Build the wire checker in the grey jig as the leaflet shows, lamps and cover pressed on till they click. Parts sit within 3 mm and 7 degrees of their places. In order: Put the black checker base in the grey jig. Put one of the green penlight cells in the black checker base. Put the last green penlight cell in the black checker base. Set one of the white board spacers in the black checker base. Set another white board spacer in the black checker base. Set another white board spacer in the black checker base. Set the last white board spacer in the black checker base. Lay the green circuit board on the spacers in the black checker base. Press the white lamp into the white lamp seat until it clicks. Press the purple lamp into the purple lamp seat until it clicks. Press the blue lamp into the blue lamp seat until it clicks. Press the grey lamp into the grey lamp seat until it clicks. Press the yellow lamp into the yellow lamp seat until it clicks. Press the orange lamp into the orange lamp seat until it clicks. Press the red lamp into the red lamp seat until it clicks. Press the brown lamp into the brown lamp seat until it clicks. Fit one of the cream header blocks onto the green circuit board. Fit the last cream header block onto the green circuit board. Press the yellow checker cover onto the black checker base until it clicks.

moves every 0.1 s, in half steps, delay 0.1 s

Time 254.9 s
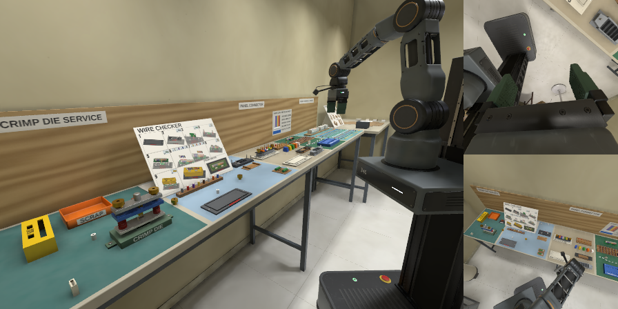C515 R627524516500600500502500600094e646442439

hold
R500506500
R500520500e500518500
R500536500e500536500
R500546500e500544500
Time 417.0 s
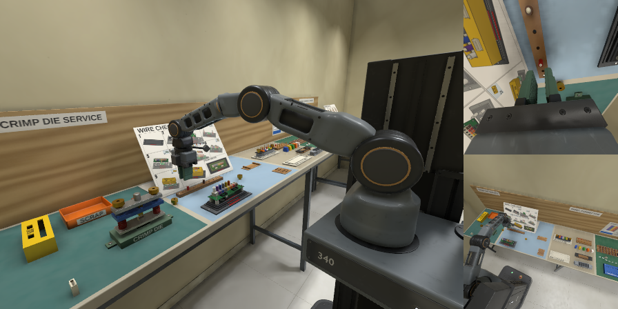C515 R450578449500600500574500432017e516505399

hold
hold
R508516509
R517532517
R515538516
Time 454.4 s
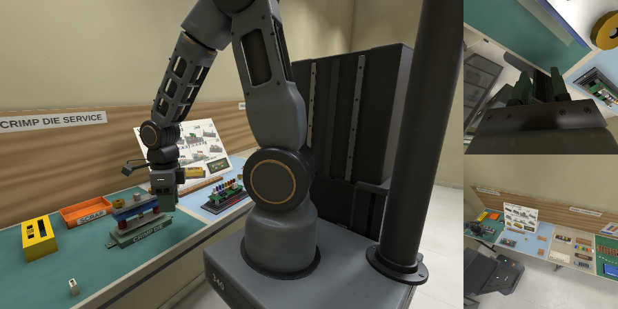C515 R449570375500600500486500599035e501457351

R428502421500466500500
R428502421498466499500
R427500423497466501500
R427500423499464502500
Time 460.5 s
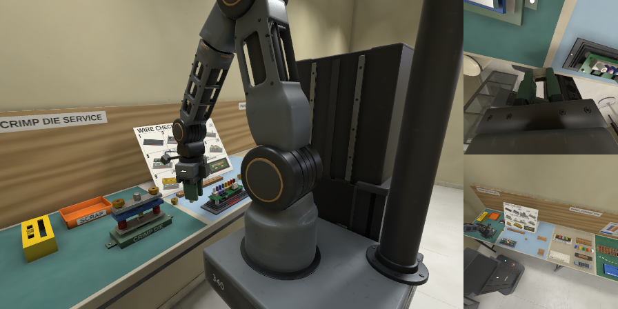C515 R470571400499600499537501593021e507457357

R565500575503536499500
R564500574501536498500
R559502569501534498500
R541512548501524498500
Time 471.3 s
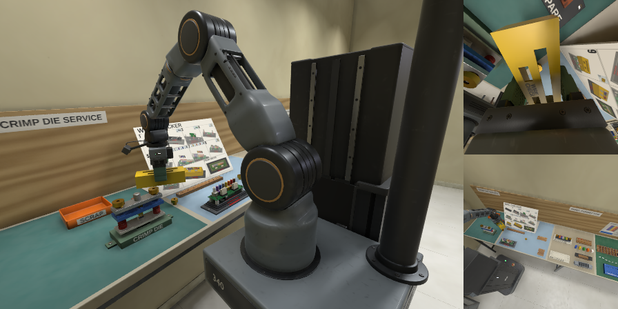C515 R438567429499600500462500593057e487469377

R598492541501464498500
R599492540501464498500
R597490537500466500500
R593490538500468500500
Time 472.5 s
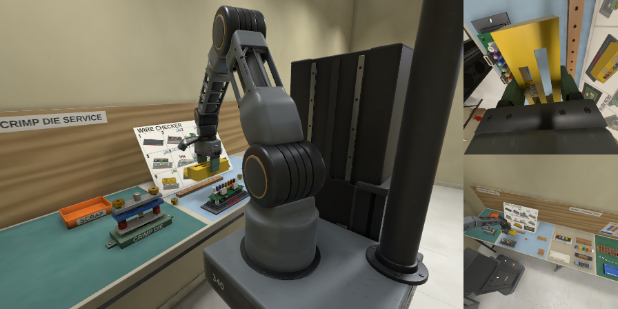C515 R473567444499600499427500568057e501467381

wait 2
R519502481
R540502463
R555502451
R558506446
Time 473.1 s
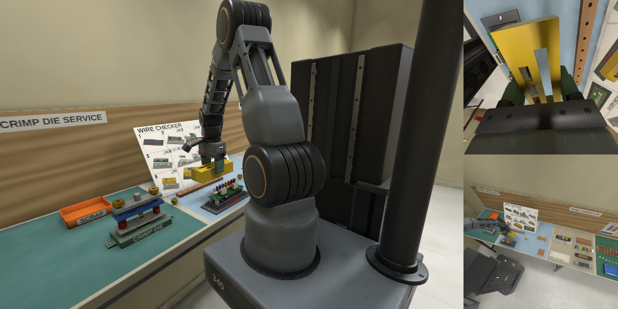C515 R481567437499600499427500568057e505463376

R553508450
R541510461
R522524480
R506538494
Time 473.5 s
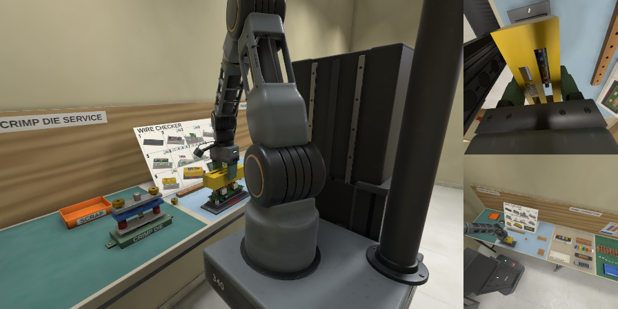C515 R490571429499600499427500568057e509461371

R500544500
R499540502
R500526500
R500512500
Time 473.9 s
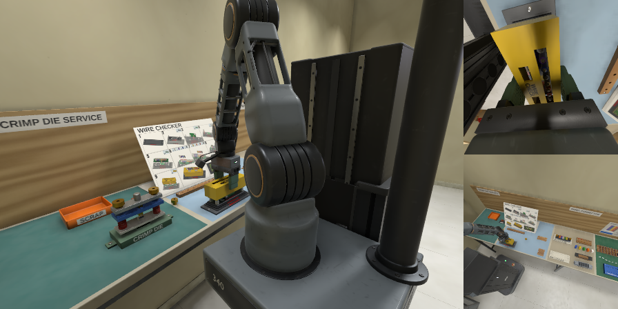C515 R490579429499600499427500568057e507463377

R500504500
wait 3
R500500500
hold
hold
R500500500
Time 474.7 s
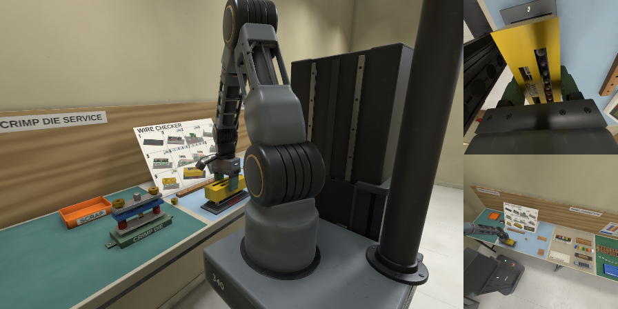C515 R490580429499600499427500568057e507464378

R500504500502500501500
R500514500
R500520500
R500524500
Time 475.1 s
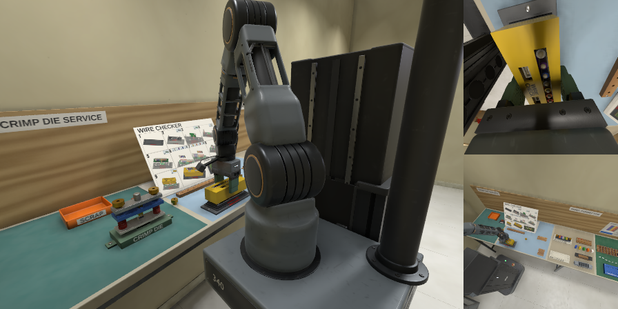C515 R490582429499600500427500568057e506465380

R500524500
R500524500
R500526500
R498528499
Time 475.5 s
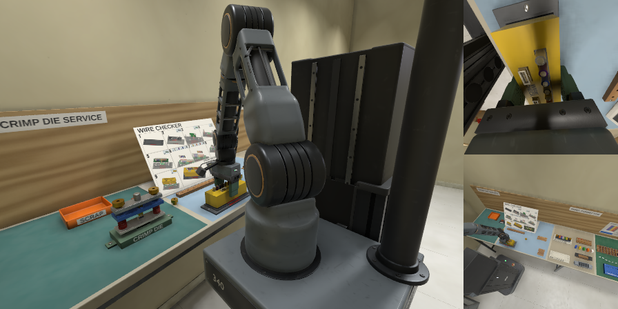C515 R490585429500600499427500568057e505466382

R498526499500500500510
R498516499
R500506500
R500500500
hold
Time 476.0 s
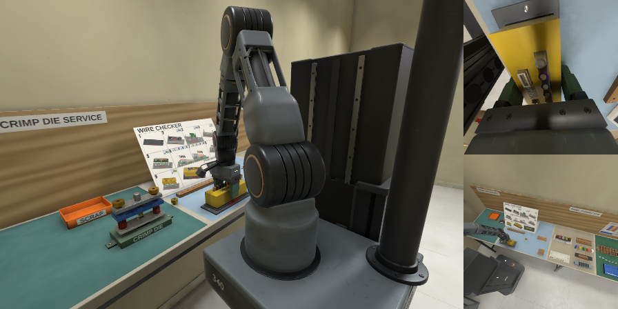C515 R490586429500600499427500568067e505466382

hold
hold
hold
R500484500
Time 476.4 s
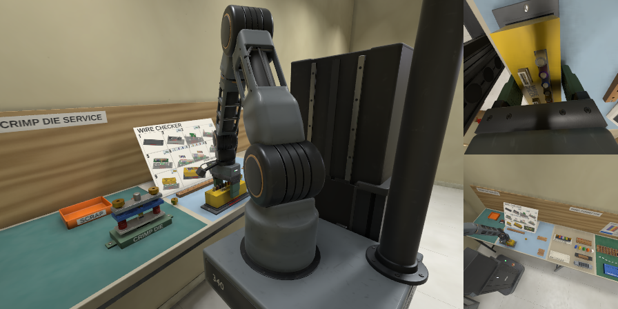C515 R490585429500600499427500568067e505466381

R500470500
R500466500
R500466500500500500526
R501456498
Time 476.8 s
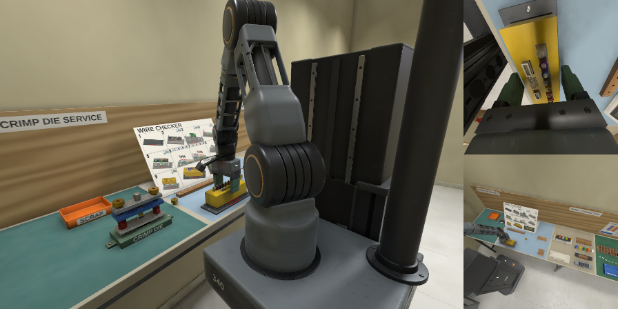C515 R490579429500600500427500568067e507463376

R504446495
R515438486
R527436475
R532450469
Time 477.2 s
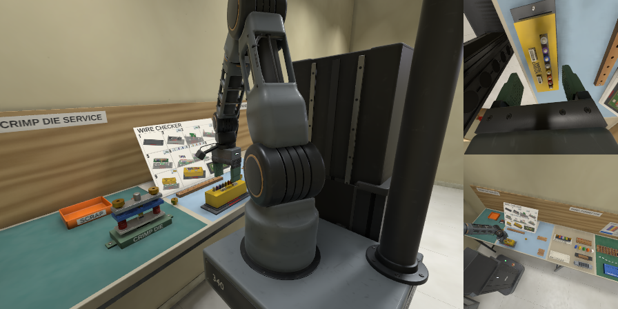C515 R492566427499600500427500568079e511458364

R529468472
R518484485
hold
hold
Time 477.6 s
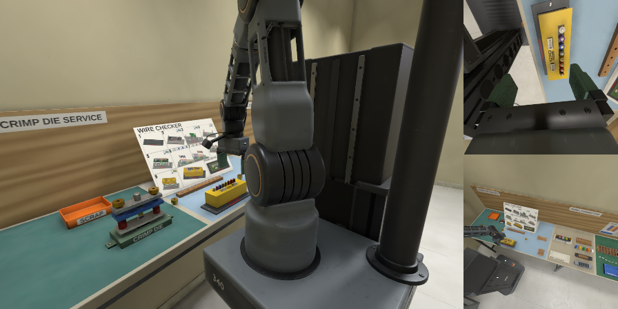C515 R497560422499600500427500568093e514456358

hold
hold
hold
hold
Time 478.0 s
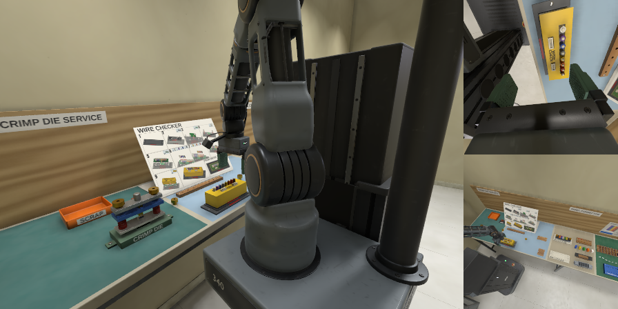C515 R497560422499600500427500568093e514456358

hold
hold
hold
hold
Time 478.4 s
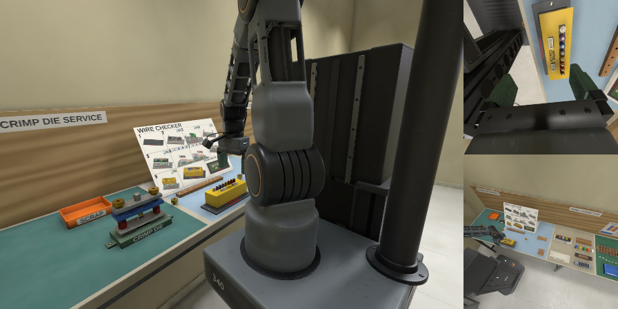C515 R497560422500600500427500568093e514456358

hold
hold
hold
hold
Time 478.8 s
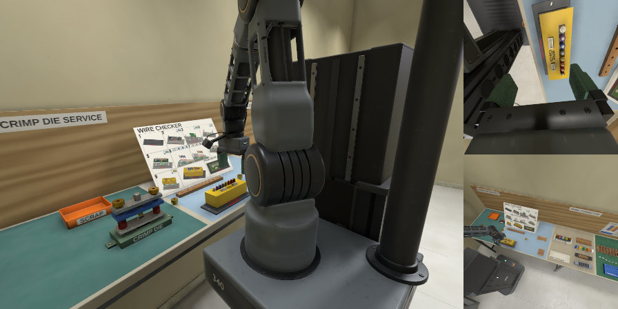C515 R497560422500600500427500568093e514456358

done
